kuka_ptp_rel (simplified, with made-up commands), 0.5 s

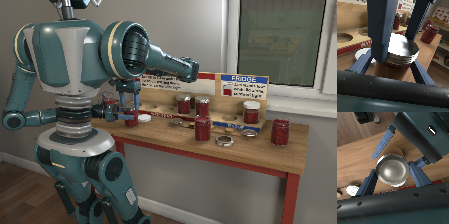R joints 66 16 -86 113 -112 96 98, 320 6 104, -1 0 -100, 5 100 0, 70. L joints -23 21 -28 118 75 -23 109, 322 3 62, 56 -81 -18, -82 -57 -1, 82. Torso joints 475. Base. Camera -659 -739 531, 82 45 -36, 47 -88 -5

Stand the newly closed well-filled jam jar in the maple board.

R: PTP_REL {A1 5.50, A2 -0.58, A3 3.06, A4 -0.96, A5 7.15, A6 2.30, A7 -16.20}
R: GRIP(60.7)
L: PTP_REL {A1 -9.06, A2 11.68, A3 8.72, A4 9.25, A5 15.07, A6 0.89, A7 -6.85}
L: GRIP(88.1)
